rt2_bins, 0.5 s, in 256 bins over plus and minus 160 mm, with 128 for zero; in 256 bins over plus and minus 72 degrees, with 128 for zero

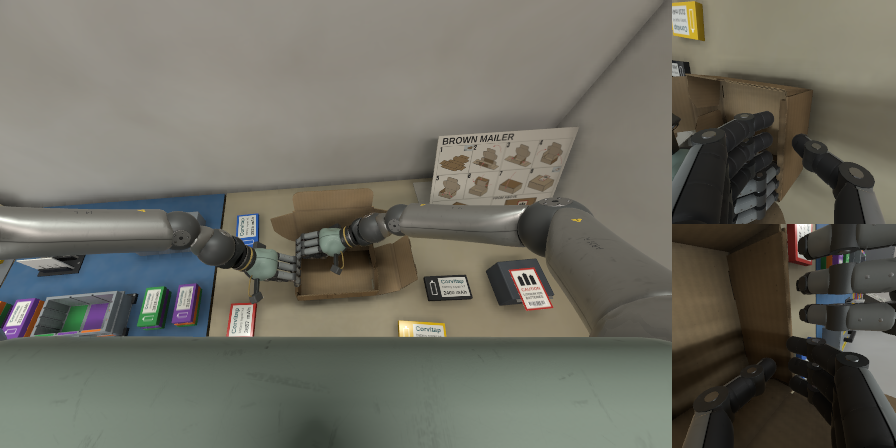R 442 98 78, -5 82 -57, -4 57 82, 11, tips 0 -17 145, 23 12 146, 0 12 146, -23 12 146. L 365 128 97, 2 -54 -84, -4 84 -54, 19, tips 0 17 145, 23 -19 147, 0 -19 147, -23 -18 147. Base. Head 0 60. Camera 115 3 814, 50 0 -87, 0 -100 0

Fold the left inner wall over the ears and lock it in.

0 128 128 128 128 128 128 255 128 128 128 128 131 129 128 131 129 128 131 129 129 130 113 104 126 128 221 128 128 128 128 128 128 128 128 128 128 128 128 128 128 128 128 128
